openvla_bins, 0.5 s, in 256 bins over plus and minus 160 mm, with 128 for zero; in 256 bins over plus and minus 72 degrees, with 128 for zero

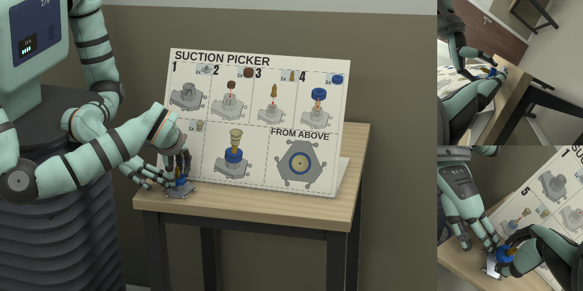R -91 71 1618, 5 89 45, 35 -44 83, 38, tips 13 14 105, 20 65 106, 5 66 106. L -180 100 1686, 23 77 60, -93 -2 38, 25, tips 47 -87 63, 22 -121 81, 4 -129 86. Base. Camera 827, -5 -89 -45

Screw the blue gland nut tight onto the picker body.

128 128 128 128 128 128 87 128 135 128 128 122 128 129 123 128 128 127 128 128 128 128 32 128 128 128 128 128 128 128 128 128 128 128 128
